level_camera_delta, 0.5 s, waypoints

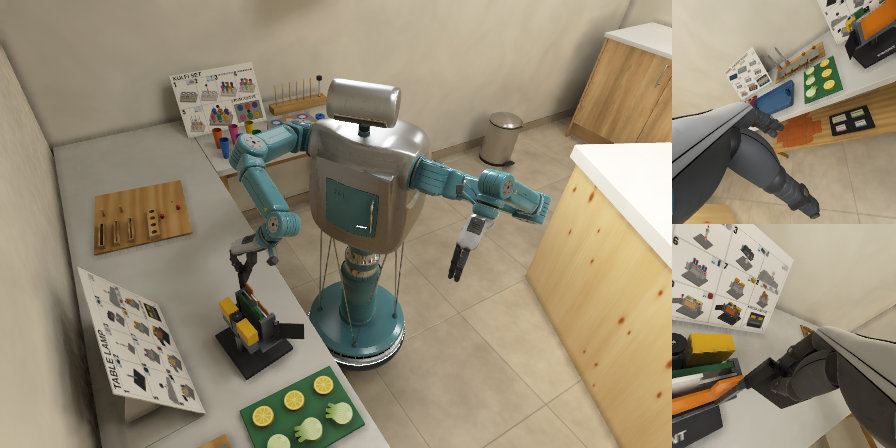R -236 923 854, -8 100 3, -97 -9 22, 0, tips 15 41 124, 24 54 125, 7 55 125. L 353 827 807, 0 100 0, 50 0 86, 96, tips 15 12 123, 21 -106 124, 4 -106 125. Base. Camera 1129, 2 66 75, 100 -3 0

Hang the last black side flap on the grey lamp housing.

R500549500t502514495i498493497m499493496 L500500500 B500500500
